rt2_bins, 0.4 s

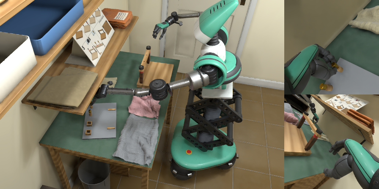R 479 -415 163, 31 40 -86, 52 69 51, 52, tips 15 13 124, 24 81 125, 6 81 125, -10 40 66, -22 39 60. L 768 325 57, 17 -4 -99, -95 26 -17, 7, tips 15 -33 124, 24 -58 126, 6 -52 124, -10 -42 58, -22 -41 53. Base. Camera 133 1469 1286, 18 -72 -67, -97 -25 0

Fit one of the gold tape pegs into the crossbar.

0 128 128 128 128 128 128 116 128 128 128 128 128 128 128 128 128 128 128 128 128 128 128 128 128 139 128 128 128 255 128 126 127 128 130 128 128 129 128 127 127 127 127 128 127 128 128 128
